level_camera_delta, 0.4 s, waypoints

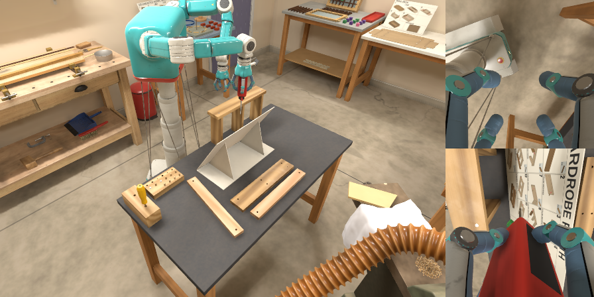R 95 646 1195, -2 100 1, -2 1 -100, 35, tips 0 -23 122, 25 0 122, 0 25 123, -24 0 122. L 4 889 1652, 1 100 -2, 92 0 40, 56, tips 0 34 123, 34 0 123, 0 -35 123, -35 0 123. Base. Camera 1033, 0 65 76, 100 -1 0

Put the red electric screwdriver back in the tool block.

R501499500499500501485t500532478i457500465m500455463r543502464 L500500500500499500499t500501500i500500500m500500500r499500500 B515508376
